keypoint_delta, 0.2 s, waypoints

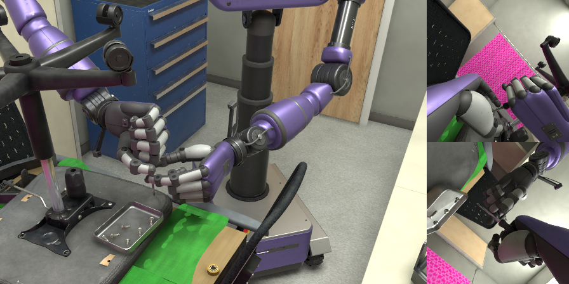R -173 641 956, 1 -11 -99, 100 3 1, 0, tips 61 113 179, 36 73 111, 9 71 112, -17 66 102, -39 65 96. L -146 741 1062, -99 6 -12, -12 0 99, 22, tips 26 -48 217, 27 -117 219, 11 -76 130, -17 -70 116, -37 -68 104. Camera 1605, 1 52 86, 100 -2 0

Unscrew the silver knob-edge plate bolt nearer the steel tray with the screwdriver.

R500499500500502500500502500t499501499i501500500m501500500r500500500l501501499 L505482497499495509498495500t500500500i500501500m500500500l500500500
